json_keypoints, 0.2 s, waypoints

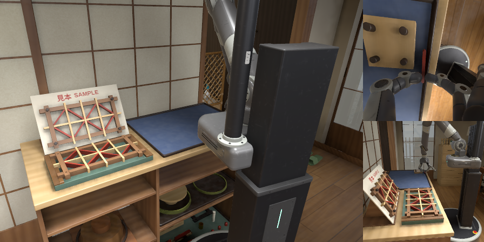R 401 -169 832, -4 -1 -100, -97 -25 4, 6, tips 0 -15 158, 30 125 156, 0 14 160, -30 125 157. Base. Camera -650 575 1432, 84 -36 -41, -38 -93 3
{"arm": {"points": [405.6, -167.7, 952.3, 413.8, -165.5, 831.9, 388.9, -172.0, 832.8], "thumb": [0.0, -15.5, 157.5], "index": [30.3, 125.0, 156.5], "middle": [0.0, 13.5, 160.0], "ring": [-30.3, 124.7, 156.7]}, "base": [0.0, 0.0, 0.000]}

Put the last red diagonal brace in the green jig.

{"arm": {"points": [405.4, -167.7, 946.2, 414.0, -165.5, 825.8, 388.9, -172.0, 826.7], "thumb": [0.0, -15.6, 157.4], "index": [30.3, 124.3, 156.4], "middle": [0.0, 13.5, 160.5], "ring": [-30.3, 124.9, 156.4]}, "base": [0.1, 0.0, 0.000]}
